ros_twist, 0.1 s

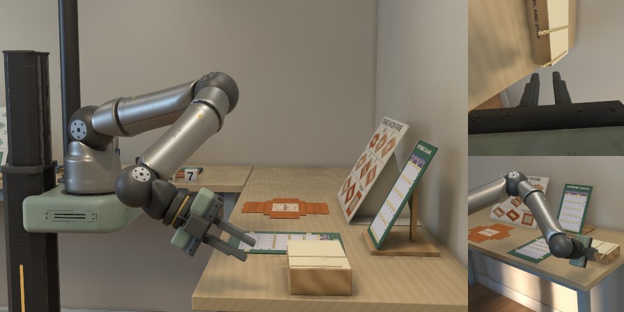R 463 -455 882, 87 3 -50, 50 1 87, 20. Camera 545 -1537 1178, -9 99 -12, 100 9 0

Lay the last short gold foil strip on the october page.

twist: {linear: {x: 0.058, y: 0.003, z: -0.075}, angular: {x: 0.00, y: 0.00, z: 0.00}}
gripper: {position: 0.023}
